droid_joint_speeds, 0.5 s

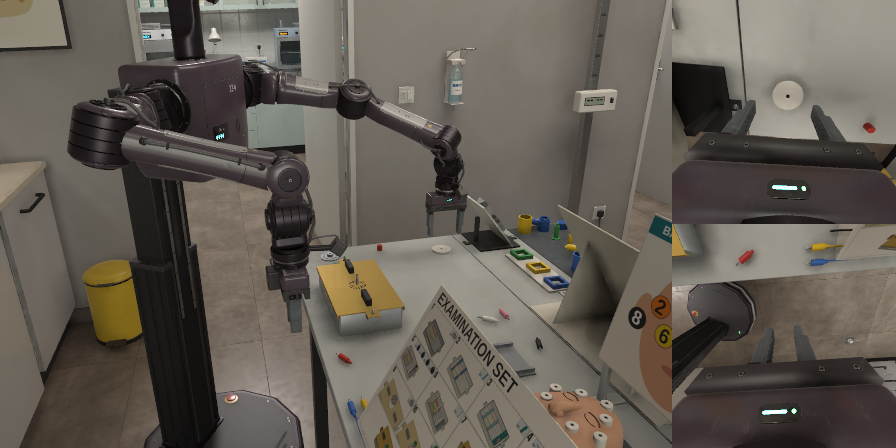R joints 105 64 -120 102 -72 3 -87, 455 -349 163, 0 0 -100, 54 -84 0, 28. L joints 82 27 -120 33 -63 23 45, 616 383 66, 0 0 -100, -85 -53 0, 80. Torso joints 856. Base. Camera 839 -1134 709, -33 87 -38, 94 34 -3

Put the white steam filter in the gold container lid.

[0.00, 0.00, 0.00, 0.00, 0.00, 0.00, 0.00, 0.75, -0.18, -0.12, -0.03, -0.22, 0.13, 0.08, -0.02, 0.28, 0.000, 0.000, 0.000, 0.000]
